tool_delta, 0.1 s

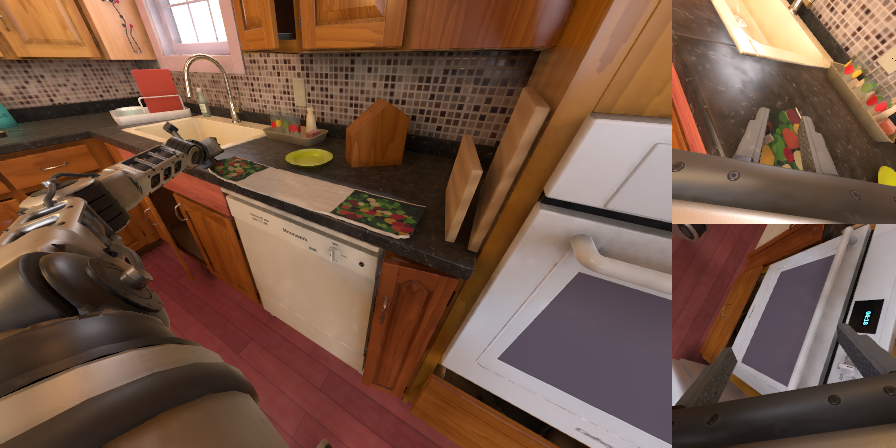R 590 90 -178, -27 71 65, -19 -71 68, 110. L -414 256 756, -13 32 94, 88 -40 25, 33. Head 39 36. Camera 1224, 0 59 81, 100 0 0

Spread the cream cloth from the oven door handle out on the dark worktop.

R500500500 L507505483500500500500 E500500
